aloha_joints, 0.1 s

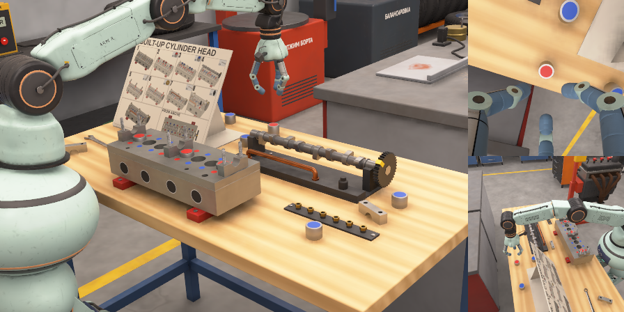R joints 7 59 35 2 78 -87, 672 -87 139, 0 1 -100, 18 98 1, 44, tips 0 -30 146, 26 15 147, -26 15 146. Torso joints 267. Base. Camera -647 -1248 655, 65 66 -38, 69 -72 -6
[0.129, 1.026, 0.605, 0.027, 1.367, -1.523, 0.31, 0.000, -0.030, 0.146, 0.026, 0.015, 0.147, -0.026, 0.015, 0.146, 0.267, 0.000, 0.000, 0.000]

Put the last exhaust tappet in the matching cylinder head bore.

[0.129, 1.070, 0.652, 0.028, 1.269, -1.527, 0.31, 0.000, -0.031, 0.146, 0.026, 0.015, 0.147, -0.025, 0.015, 0.146, 0.267, 0.000, 0.000, 0.000]
